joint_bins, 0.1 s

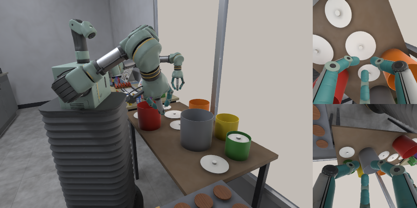R joints 121 -15 99 109 19 140 -57, 425 -306 367, 17 47 -87, -14 88 45, 28, tips 0 -22 146, 19 11 147, -19 11 147. L joints 101 55 -100 68 -120 112 0, 547 474 227, 0 -1 -100, 91 41 -1, 27, tips 0 22 146, 19 -11 147, -19 -11 147. Torso joints 354. Base. Camera 435 -880 589, -5 94 -34, 100 4 -3

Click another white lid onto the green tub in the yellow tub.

128 128 128 127 128 128 128 51 128 128 128 128 128 128 128 128 128 128 127 128 127 128 128 128 49 128 128 128 128 128 128 128 128 128 128 124 132 131
